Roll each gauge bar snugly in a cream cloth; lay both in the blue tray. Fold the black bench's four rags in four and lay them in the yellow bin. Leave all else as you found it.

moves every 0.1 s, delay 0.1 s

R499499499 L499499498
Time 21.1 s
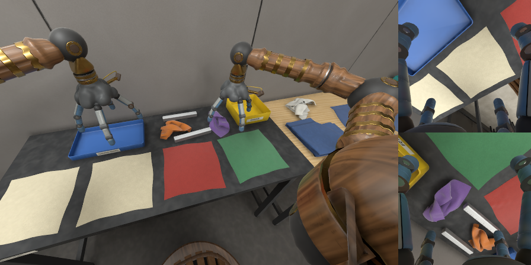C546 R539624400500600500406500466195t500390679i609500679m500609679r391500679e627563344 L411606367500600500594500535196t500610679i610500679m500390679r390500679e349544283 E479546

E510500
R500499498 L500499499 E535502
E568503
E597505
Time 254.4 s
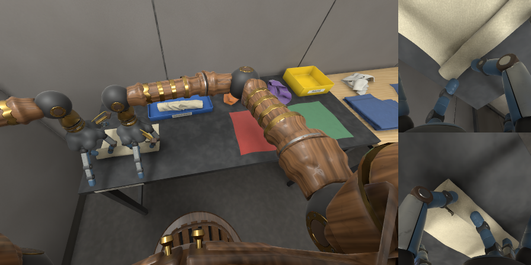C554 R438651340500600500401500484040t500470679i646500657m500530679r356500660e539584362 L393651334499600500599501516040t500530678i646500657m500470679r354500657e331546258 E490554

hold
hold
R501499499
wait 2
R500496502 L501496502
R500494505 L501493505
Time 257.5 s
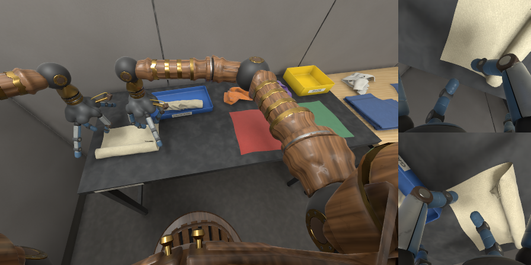C554 R441645369500600500413500452040t500470679i646500657m500530679r356500660e545577364 L384645360500600499598500481040t500530678i646500657m500470679r354500657e335547272 E490554

R497507507500492500500 L502506508501508500500
R498507507500492500500 L502506509501508500500
R498507507501492500500 L503507508500508500500
R498507505501493501500 L503507507500508500500
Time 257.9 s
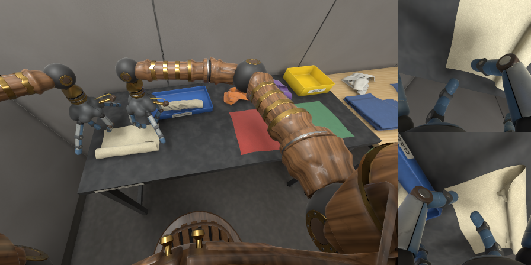C554 R439649373501600500419500441040t500470679i646500657m500530679r356500660e543578363 L385649364500600500595500469040t500530678i646500657m500470679r354500657e336550276 E490554

R499508504500495501500 L502508506500506501500
R500510502500497500500 L502509504501503501500
R500511501500498500500 L501510502501502500500
R500510501501498500500 L501511500
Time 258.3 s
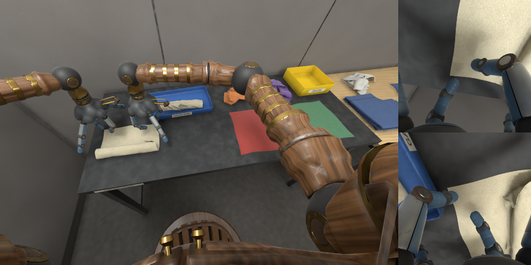C554 R438653374501600500424500435040t500470679i646500657m500530679r356500660e542580363 L385653367500600500592500461040t500530678i646500657m500470679r354500657e337553279 E490554

R501508501 L501509500500501500500
R501507500500499501500 L501507501
R502505500e500502499 L501504501500501500500
R502503500500499500500 L502502500
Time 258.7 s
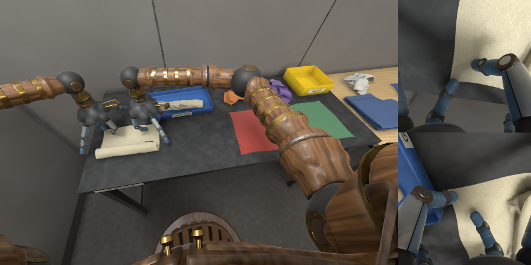C554 R438658375500600500425500433040t500470679i646500657m500530679r356500660e542583363 L385658368500600499592500460040t500530678i646500657m500470679r354500657e337556280 E490554

L501501499
hold
L501499499
hold
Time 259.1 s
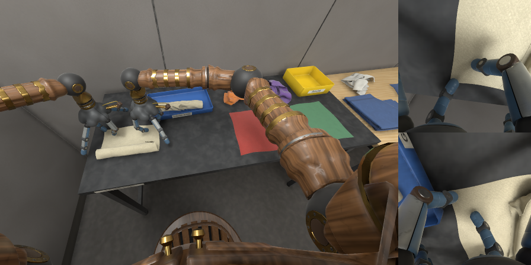C554 R438659375500600500426500433040t500470679i646500657m500530679r356500660e542583362 L385659368500600499591500459040t500530678i646500657m500470679r354500657e337557281 E490554

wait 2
R501500499
R501501499 L501500499
R501501499
R501501499 L501500499
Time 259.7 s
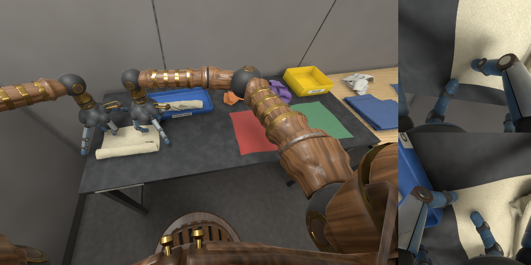C554 R438659375500600500426500433040t500470679i646500657m500530679r356500660e542584362 L385660368500600499591500459040t500530678i646500657m500470679r354500657e337557281 E490554

L501500499
R501500499 L501501499
hold
R501501500m501500500
Lm499499500
R501501499
L502501499500500500500m499498500
Lt500500501m500498501
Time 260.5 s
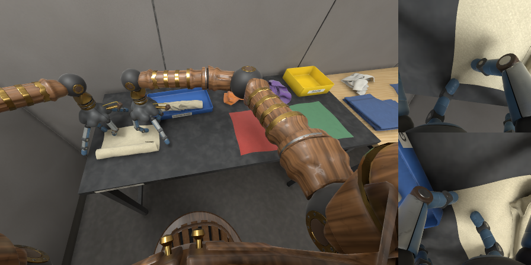C554 R438660375500600500426500433039t500470678i646500657m500529678r356500660e542584363 L385660368500600500591500459039t500529678i646500657m500471678r354500657e337557281 E490554

Rt500500501 Lm500498501
Lt500499500i499500501m500502500r501500501
Rm500501501 Lt500496498i496500503m500508497r505500505
R501502499t500505500m500496500r498500498 Lt500492496i493500506m500513494r508500506
Lt500488494i492500506m500518491r508500506
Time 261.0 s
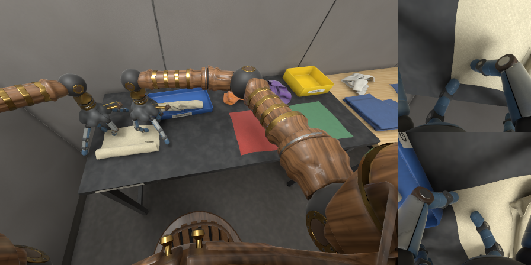C554 R438660375500600500426500433038t500471679i646500657m500530679r356500660e541584363 L385660368500600500591500459032t500526677i643500660m500475677r356500660e337558281 E490554

R500501498t500505500m500495500 L502500499i492500506r508500506
Rt500504500m500496500 Li492500506r508500506
R502499500t500504500m500496500 L501499499t500507506i509500493m500489509r491500493
Rt500504500m500496500 L500498499t500507507m500488510
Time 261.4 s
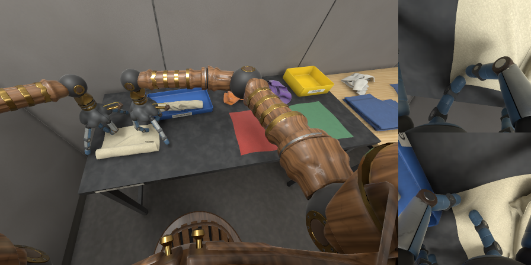C554 R438660375500600500426500433027t500478678i646500657m500524679r357500661e541584362 L386661368500600500591500459007t500516672i635500666m500490669r366500667e337558281 E490554

Rt500504500m500495500 Lt500504505m500492507r489500491
Rt500504500m500495500 Lt500498502m500501502
Rt500504500m500495500 Lt500495501m500503501
Rt500504501m500495500 Lm500503501
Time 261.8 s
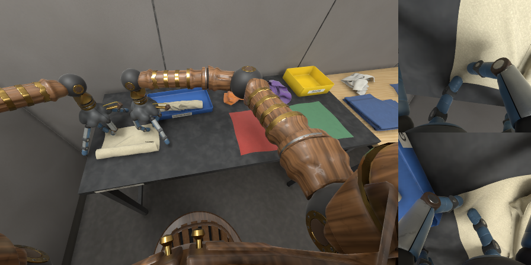C554 R438660375500600500426500433016t500484678i646500657m500519679r357500661e542584362 L385660368500600500591500459017t500518678i646500658m500482678r354500658e337558281 E490554

Rt500504501m500495500 Lt500496501m500504501
Rt500505500m500494499 Lt500496500m500504500
Rt500506499m500493499 Lt500495500m500505500
Rt500506499m500495499 Lt500495500m500505500
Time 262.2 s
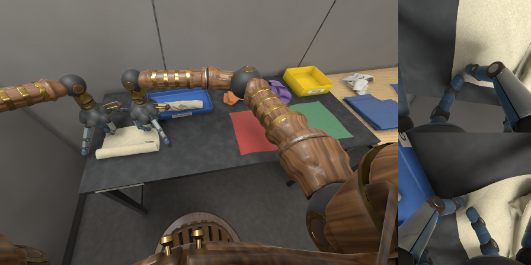C554 R438660375500600500426500433009t500488679i646500657m500517680r357500661e541584363 L385660368500600500591500459009t500514679i646500658m500486679r354500657e337557281 E490554

R501499499t500505500m500498499 L500500499t500501500m500505500
R501497498t500505501 L501498498m500505500
R501493497t500505501m500497499 L502494497m500506502
R501490495t500505496i499500501m500488495r498500498 L503490496m500506501
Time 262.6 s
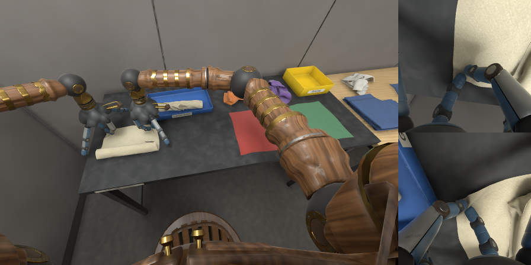C554 R438659375500600500426500433000t500495680i646500657m500515680r357500661e542583362 L386659367500600499591500459002t500513679i646500658m500492679r354500657e337557280 E490554

R501489494t500510491i497500503m500480489r502500501 L504488495t500497499m500508498
R501489494t500515488i494500505m500474484r506500504 L504488495t500491496i497500502m500512490r505500504
R501489494500502500500t500517489i492500506r507500505 L503489494500498500500t500486493i493500506m500518486r507500506
R501490493500504500500t500517490i492500506m500477486r505500503 L503489493500496500500t500485492i492500506m500520485r508500506
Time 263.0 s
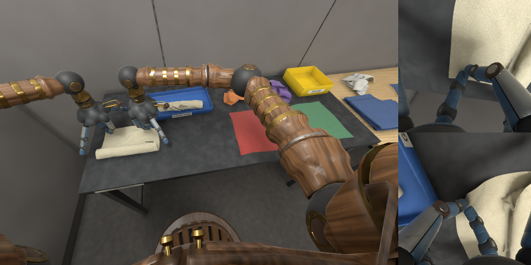C554 R438655373500600500426500433000t500493680i643500660m500512679r364500666e542582363 L387655366500600500591500460000t500512679i645500658m500497680r355500658e337554279 E490554

R501490492500505500500i492500506r502500501 L503490493500495500500i492500506m500520485r508500506
R502490491500506500500i492500505r499500499 L503491492500494500500i492500506r508500506
R503491491500507500500i492500505r497500498 L502491491500493500500t500491494i492500505m500516488r508500505
R503491491500507500500i492500505e499497500 L502491490500493500500t500498498i492500505m500507495r508500505
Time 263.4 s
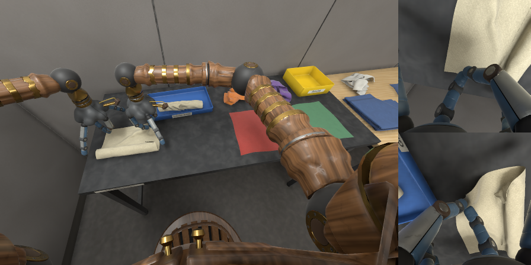C554 R438650369500600500420500440000t500493680i631500668m500512679r375500674e543580363 L388651362500600500595500468000t500509677i634500667m500495679r366500667e336551276 E490554

R502492491500506500500i494500504e499496500 L503491490500494500500t500502500i492500505m500503498r508500505
R502493490500505500500i494500504e498498500 L503492490500494500500i492500505m500503498r507500504
R502494489499505500500i494500504e498500500 L502493490500494500500i498500501m500503498r502500501
R502493490499505500500i493500504e499500500 L502493490500495500500i503500498r497500498
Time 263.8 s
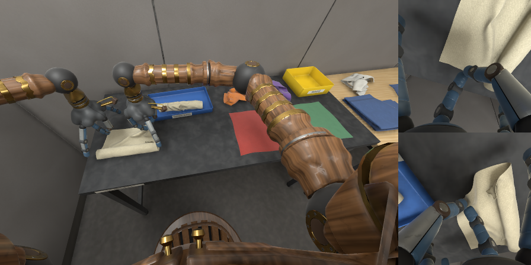C554 R439648365500600500415500448000t500493680i624500673m500512679r374500673e543579363 L388648358500600500597500478000t500511678i624500673m500494679r376500673e335548272 E490554

R503493489500505500500i493500504e499499500 L503493489500495500500i506500497r495500497
R503494489500505500500r497500498e499499500 L503494489499495500500i505500497r495500497
R503495491500504500500 L502494491499496500500i503500498
R502496492500503500500 L502495492500497500500r497500499
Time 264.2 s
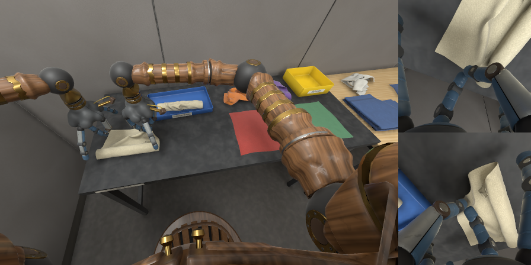C554 R439645362500600500411500454000t500493680i617500677m500512679r374500673e543579364 L389645354500600500599500484000t500511678i630500670m500494678r372500670e334546270 E490554

R502496494500503500500 L502496494500498500500
R502497496 L502497496500498500500
hold
R501499499 Lr500500499
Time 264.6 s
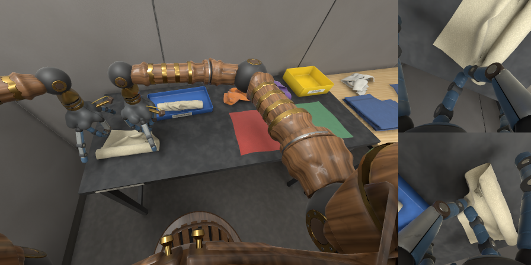C554 R440644359500600501410500457000t500493680i616500677m500512679r374500673e544578364 L389644352500600500599500488000t500511678i631500669m500494678r368500669e334545268 E490554

Lt500499500r499500499
Lm500504498r500500499
hold
Lt500499499
hold
hold
hold
Lt500498500
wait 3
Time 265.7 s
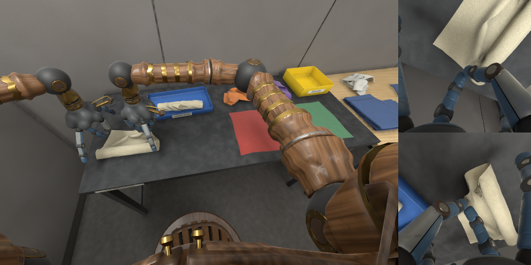C554 R439644359500600500410500457000t500493680i616500677m500511679r374500673e544578364 L389644352500600500599500489000t500511678i631500669m500494679r369500668e334545268 E490554

Lt500499499
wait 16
Lt500498499m500505497
hold
hold
Lm500504498
hold
hold
hold
hold
Lt500499499
hold
hold
hold
hold
hold
R501500501500499500500 L500499500500501500500t500501500i502500498m500501498r498500499
R501502503500498500500 L499500502500503500500t500509501i508500494m500490500r493500496
R500503505500497500500 L498501503500504500500t500515501i512500491m500477503r487500491
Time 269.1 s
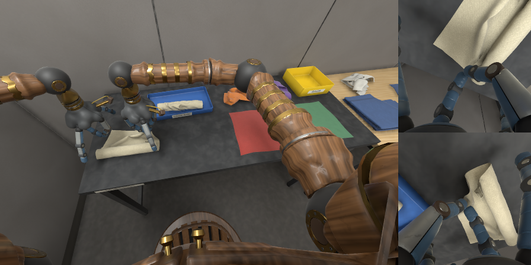C554 R439644360500600500410500456000t500493680i616500677m500511679r374500673e544578364 L389644352500600500599500487000t500512678i632500668m500494678r367500667e334545268 E490554

R500504507500496500500 L497501504500504500500t500516501m500477501r489500492
R500504508500495501500 L496501505500505500500i507500494r493500494
R500504509500495501500 L495501506500505500500i505500496
R500504509501495500500 L495501506500505500500
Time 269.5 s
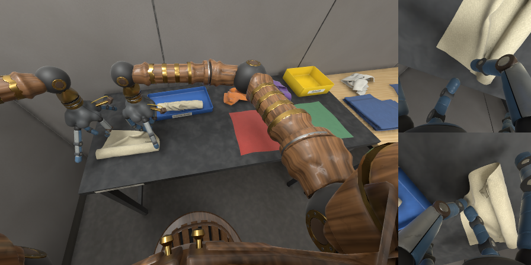C554 R439646364500600500414500449000t500493680i616500677m500511679r374500673e544579363 L386645355500600500598500479038t500529679i644500659m500472678r356500660e334547269 E490554

R500505509501494500500 L495501506500506500500r497500497
R500505509500494500500 L495501505501506501500
R500506509500495500500 L496501506501505501500
R500507507501496500500 L497501506500505500500
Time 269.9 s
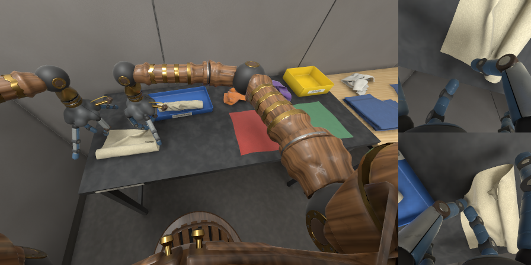C554 R439649368500600500418500443000t500493680i616500677m500511679r374500673e543580363 L384646358500600500596500472040t500530679i646500657m500471679r357500660e334547270 E490554

R500507507501497501500e497500500 L497502506500505500500
R500508507500497501500 L498503506500505500500
R501508506500496500500 L500504507500504500500
R501508505501496500500 L501504507501503501500
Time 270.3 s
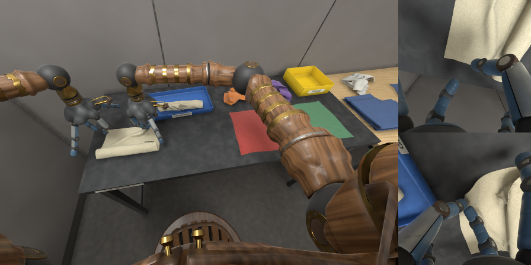C554 R438652371500600500421500438000t500493680i616500677m500511679r374500673e543580363 L383647361500600499593499464040t500530679i646500657m500471679r357500660e334549272 E490554

R501508506501497500500 L501504506501503501500
R501507505500497501500 L502503505500503500500
R500505504 L502502504
R501503503500499500500 L501501503500501500500
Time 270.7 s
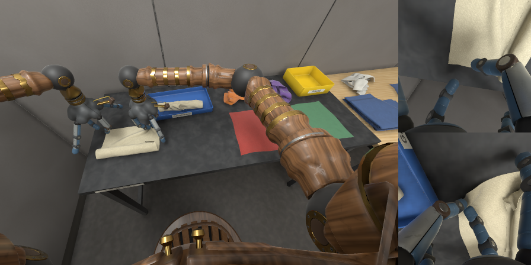C554 R438656374500600500425500434000t500493680i616500677m500511679r374500673e542582363 L383649364500600500592500460040t500530679i646500657m500471679r357500660e335551275 E490554

R501502501 L501500502
R501501500500499500500
hold
hold
